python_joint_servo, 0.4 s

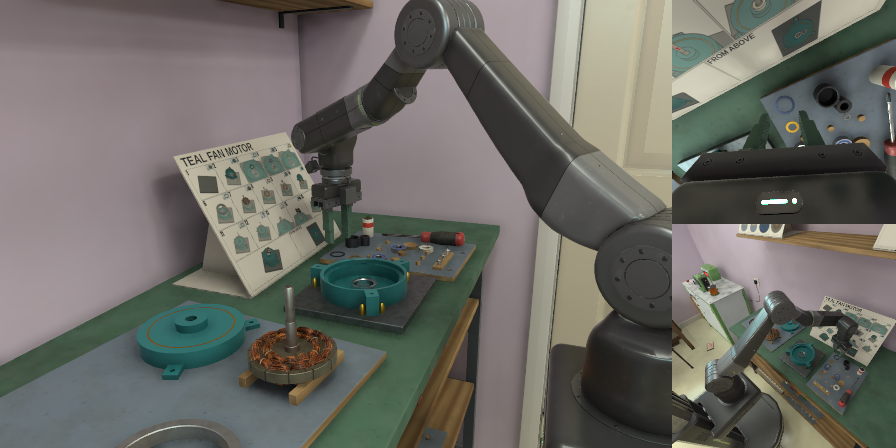R joints 26 57 53 0 70 -4, 621 -346 60, 0 1 -100, -37 -93 0, 42. Torso joints 454. Base. Camera 187 648 403, 39 -88 -28, -92 -40 -3
arm.servo_j([0.453, 1.000, 0.928, 0.003, 1.216, -0.071])
arm.gripper.move(0.042)
torso.move(0.454)
base.move(0.000, 0.000, 0.000)

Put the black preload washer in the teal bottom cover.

arm.servo_j([0.454, 1.030, 0.923, -0.002, 1.187, -0.070])
